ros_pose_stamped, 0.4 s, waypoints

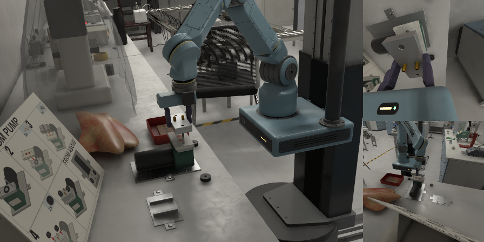R 512 315 139, -1 0 -100, -100 1 1, 47. Camera 754 1292 570, -21 -89 -40, -96 26 -8
pose: {position: {x: 0.5120, y: 0.3153, z: 0.1385}, orientation: {x: 0.702, y: -0.712, z: -0.002, w: 0.004}}
gripper: {position: 0.0473}

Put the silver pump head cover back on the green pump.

pose: {position: {x: 0.5128, y: 0.3151, z: 0.1183}, orientation: {x: 0.704, y: -0.710, z: 0.000, w: 0.000}}
gripper: {position: 0.0379}
